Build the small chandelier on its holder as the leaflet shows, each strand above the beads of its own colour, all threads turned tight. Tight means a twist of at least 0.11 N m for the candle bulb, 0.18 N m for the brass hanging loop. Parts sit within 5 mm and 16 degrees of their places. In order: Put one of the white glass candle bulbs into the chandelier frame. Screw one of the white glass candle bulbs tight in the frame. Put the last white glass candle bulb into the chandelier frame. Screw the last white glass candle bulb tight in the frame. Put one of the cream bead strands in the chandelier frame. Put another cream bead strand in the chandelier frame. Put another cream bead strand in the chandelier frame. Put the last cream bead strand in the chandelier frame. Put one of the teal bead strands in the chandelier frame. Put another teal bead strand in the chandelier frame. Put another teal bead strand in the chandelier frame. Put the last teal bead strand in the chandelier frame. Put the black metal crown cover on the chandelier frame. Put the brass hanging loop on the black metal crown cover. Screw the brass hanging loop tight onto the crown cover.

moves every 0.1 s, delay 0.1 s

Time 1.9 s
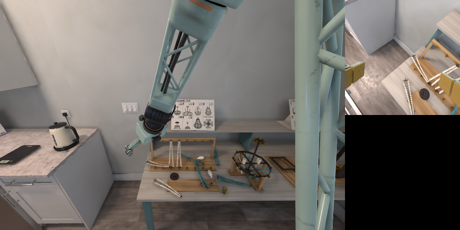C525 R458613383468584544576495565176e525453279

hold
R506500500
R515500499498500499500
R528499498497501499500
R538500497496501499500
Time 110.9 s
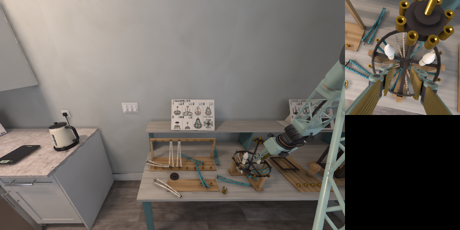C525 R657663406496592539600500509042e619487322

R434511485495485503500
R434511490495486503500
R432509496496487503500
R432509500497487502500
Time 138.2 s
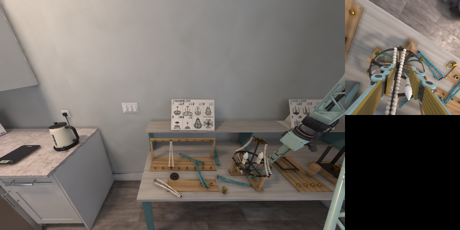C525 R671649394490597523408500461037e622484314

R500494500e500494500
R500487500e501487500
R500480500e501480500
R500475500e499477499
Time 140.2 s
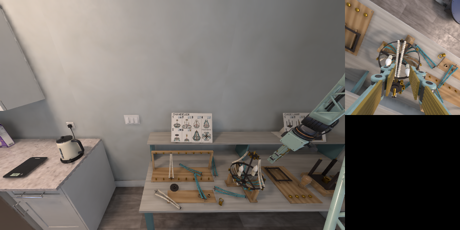C525 R671650394490597523408500461037e622484314

hold
hold
R492503502499496498500
R482506503498492496500
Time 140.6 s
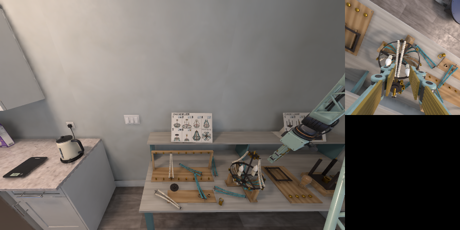C525 R671649394490597523408500461037e621484314

R470509506496488493500
R464510507495485491500
R455512508493482489500
R449515510493479488500
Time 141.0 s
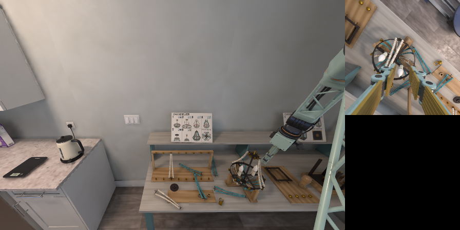C525 R658653396496599517417506444037e614482319

R445516511492477488500
R445516512493476489500
R445516513493476489500
R445516513493476489500
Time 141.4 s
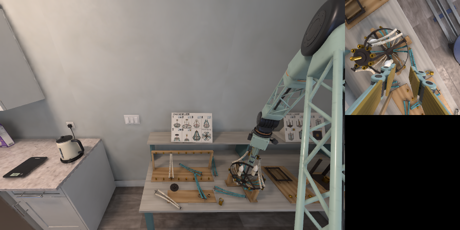C525 R636660401509599508442511420037e598482329

R444517515495476489500
R443517515496476489500
R441517516497476490500
R440518517497475491507
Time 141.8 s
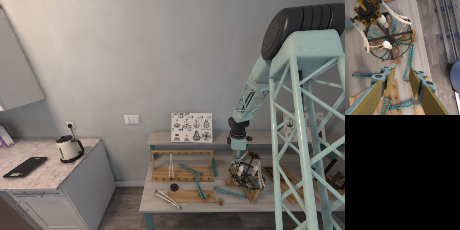C525 R613667407523597506474512404037e579485340

R440519517498475491500
R439519517499474492500
R438519517499474492500
R440520517500474493500
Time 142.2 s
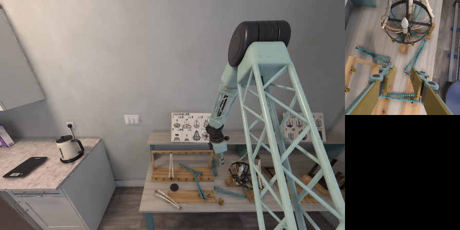C525 R588674414533594512512509401044e560489349

R441520517500474493500
R443519517501474494500
R444519519501474494500
R445519519501474495500
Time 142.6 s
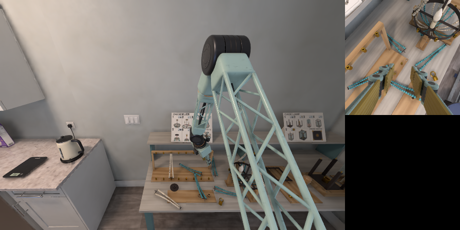C525 R564683422536590524548505412044e540496356

R445518520502473495500
R444518520503473495500
R442518520503473496500
R440519519503473497500
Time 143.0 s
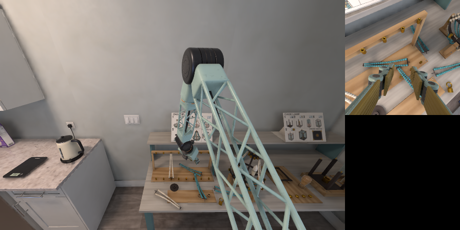C525 R541691430533586538577499436044e523504361

R440518517504473498500
R438518514504474498500
R438518511503475499500
R440519509503476500500
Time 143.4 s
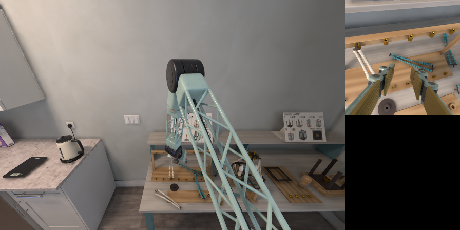C525 R515699436521583551594496468044e509513364

R449518507503479502500
R459518506502484502500
R478517508501490502500
R493517511
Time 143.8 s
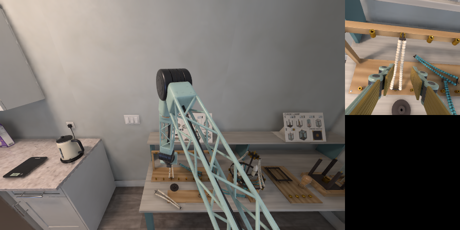C525 R495706438508582557600495493044e498521366

R502511510
hold
hold
hold
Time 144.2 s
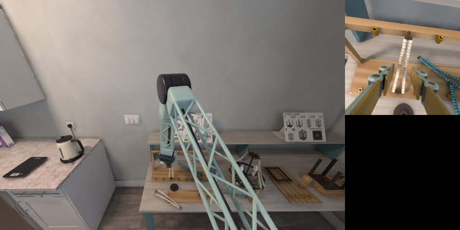C525 R495710441506582557600496495044e499526369

hold
hold
R501505504501500501500
R501511508
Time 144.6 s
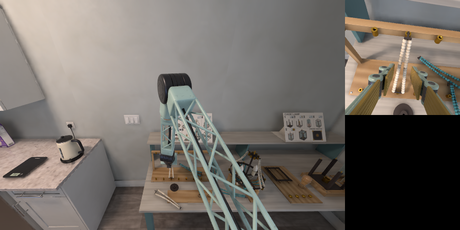C525 R495710441506582557600497495044e499525369

R501517511
R501516511501500500500
R501514509
R501510507
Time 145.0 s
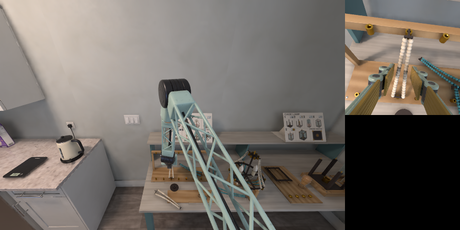C525 R495717445505581558600497494044e499531373

R501505504
hold
hold
hold
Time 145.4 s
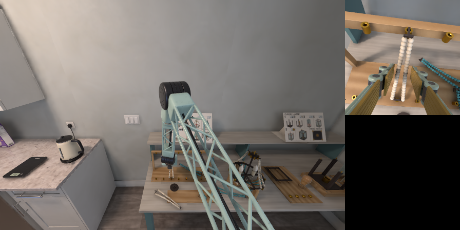C525 R496719447505581558600497495044e500534375

hold
R499500500500500500460
R499500500500500500460
R500500500500500500460
R501500500500500500460
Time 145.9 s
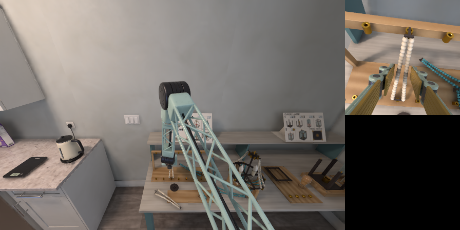C525 R495719447505581558600497495038e499534374

R500500500500500500468
R500500500
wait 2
R500499500
R500496500
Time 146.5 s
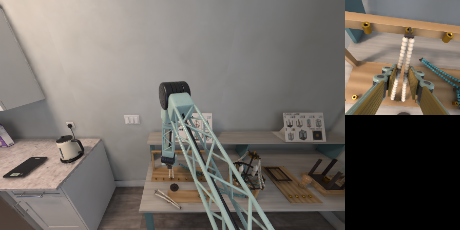C525 R495719447505581558600497495030e499534375

R500492500
R500487500
R500486500
R500490500
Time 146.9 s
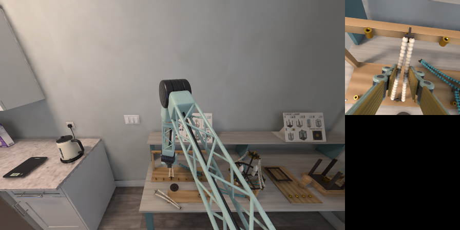C525 R495715447505581558600498495030e500532373

hold
hold
hold
R500497490
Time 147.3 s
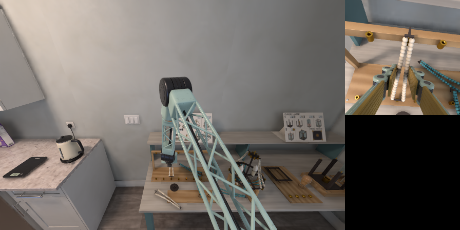C525 R495713447505581558600497495030e500529372

R502495482500501500500
R515492479500504500500
R532492484498507500500
R549490488497511500500
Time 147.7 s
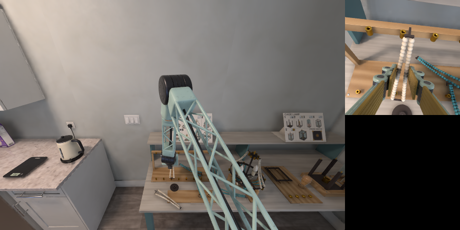C525 R499711440507581558600498491030e500527370

R558488489497513500500
R562488489498514499500
R563489490498515499500
R564488489498515499500
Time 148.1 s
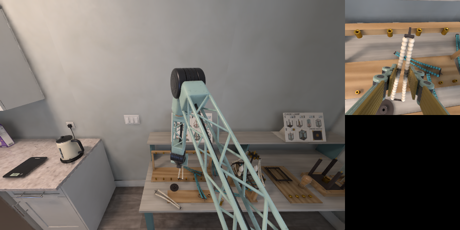C525 R522706435515583554597499475030e513520370

R564488489498515499500
R564487490499515498500
R564487490499516498500
R564488490500516498500
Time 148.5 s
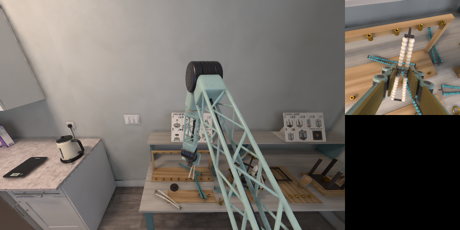C525 R548701431525584549590499456030e528514370

R564488490500515498500
R564487489500515498500
R564487488499515498500
R563487488500515498500
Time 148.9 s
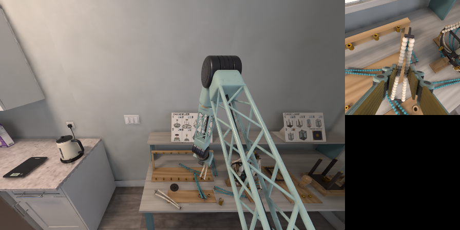C525 R574696427534584543579499439030e544510368

R563487488500515498500
R563488489500515498500
R564488489501515498500
R564487489501515498500
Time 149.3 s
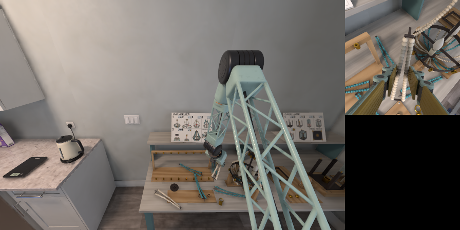C525 R599691422542584535566499425030e559506364

R563487490502515498500
R562487490502514498500
R560489490502513497500
R553491491501512498500
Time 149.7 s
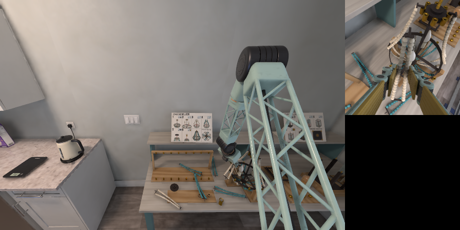C525 R625686417549583528550500413030e574503360

R544495493501510498500
R532502499501506498500
R522508503
R511508504
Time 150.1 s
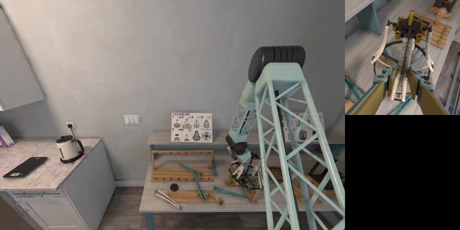C525 R641685415552582524540501408030e585503358

hold
hold
hold
hold
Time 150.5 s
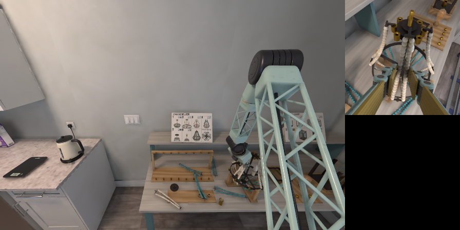C525 R643686416553581524540501408030e587506359

R500501500
R500503500
R500504500
R500504500
R500505500
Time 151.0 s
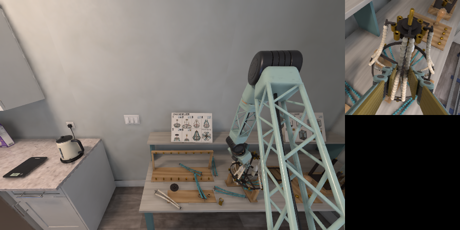C525 R643687416553581524540501408030e587506360

R500505500
R500505500
R500505500
R500505500
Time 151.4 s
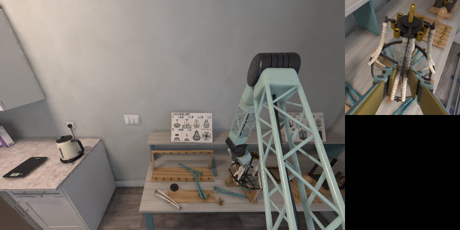C525 R643689416553581524540501408030e587508361

R500505500
R500504500
R500504500
R500505500499500501500
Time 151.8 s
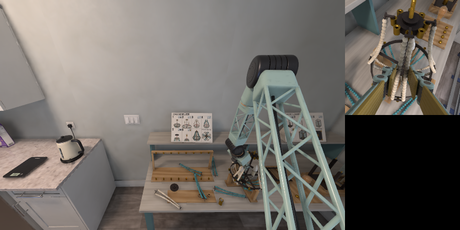C525 R643691416553581524540501408030e587510362

R500504500
R500503500
hold
hold
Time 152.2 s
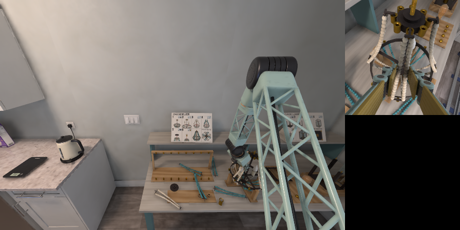C525 R643693416553582523540500408030e588511363

R500501500500500500510
R500501500500500500509
hold
hold
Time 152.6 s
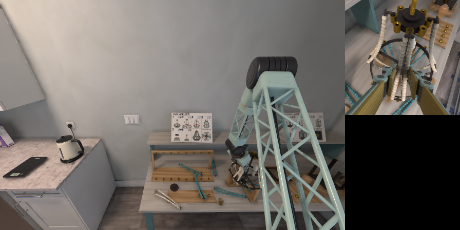C525 R643693416553582523540500408031e588511363

hold
hold
R497496499
R492488497
R482485493499498499500
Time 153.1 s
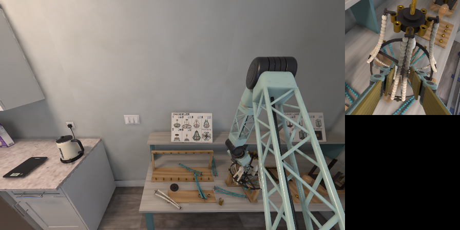C525 R643693416553582523540500408040e588510363

R471490491497494498500
R458500488494488496478
R448509486492484494500
R442513485490481493500
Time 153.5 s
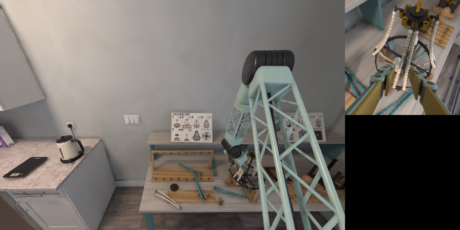C525 R631689412553581525548496412040e579506361

R440516485490479493500
R440517484490479493500
R440517484491479494500
R439518487491478494500
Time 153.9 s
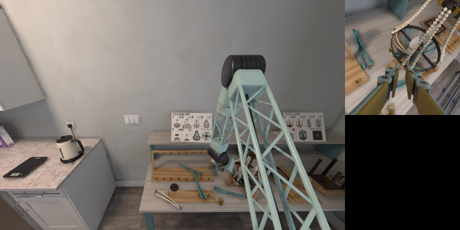C525 R607694406553579530569479431018e561510368

R439519487492478494500
R439519487492478494500
R439520488492479494500
R440520488493479494500
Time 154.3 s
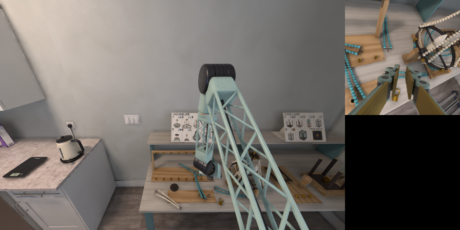C525 R582702400551578538584465458018e539518373

R440521488494479495500
R440520488494479495500
R440520487493479495500
R439520487494478494500
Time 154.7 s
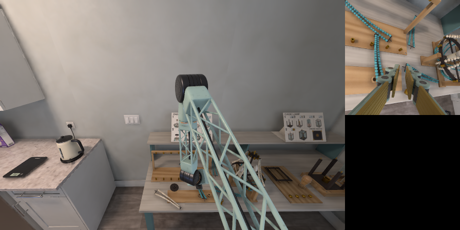C525 R557710395546577545588455488018e514528376

R440520486494478494500
R440519486494479494500
R440520486494479494500
R440520486495478494500
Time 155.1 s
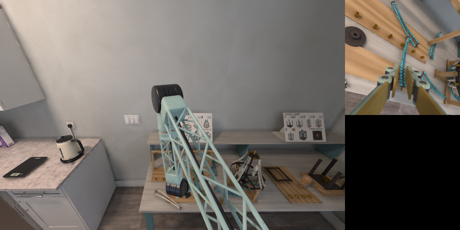C525 R533718390539576551582446519018e488538372

R440520488495478494500
R440520488495478494500
R439520488495478494500
R441520487495478494500
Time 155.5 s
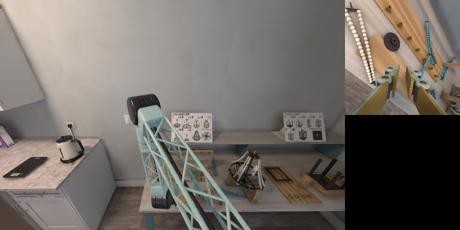C525 R508726385531576557566440545018e464547363

R442520488495478495500
R448520489495480495500
R457520493496483496500
R472519499498488498500
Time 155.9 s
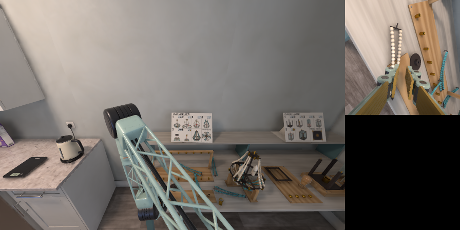C525 R484734380521577560543438566018e446555352

R489518507
R500513509499498501500
R503506507
hold
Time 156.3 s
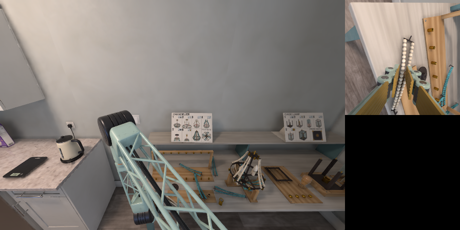C525 R477742381518578560534438571018e442561351

R500500500
hold
R501503502500500501500
R503508506499500501500
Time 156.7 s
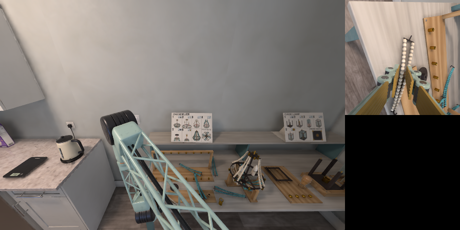C525 R478742382517578560534438571018e443561352

R504513510499500502500
R504516512
R504514511
R502511509
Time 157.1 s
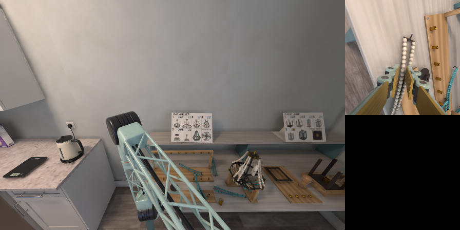C525 R479747385516579559535439571018e446565357

R502507505
R501504502
hold
hold
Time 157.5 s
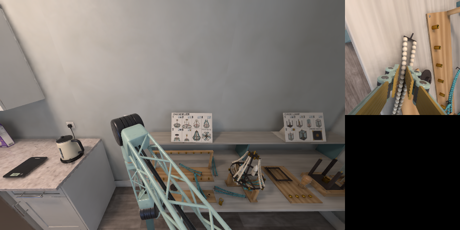C525 R480750387515579559535440572018e448569359

R500499500500500500482
hold
hold
hold
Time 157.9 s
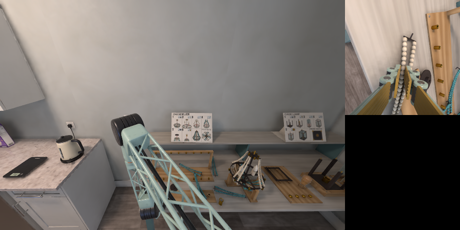C525 R480750388515579559535440572010e448568359

hold
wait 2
R500496500
R500491500
R500486500
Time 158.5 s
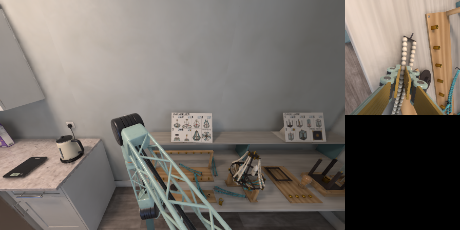C525 R480749388515579559535439572010e448568359

R500483500
R500481500
R500482500
R500489500
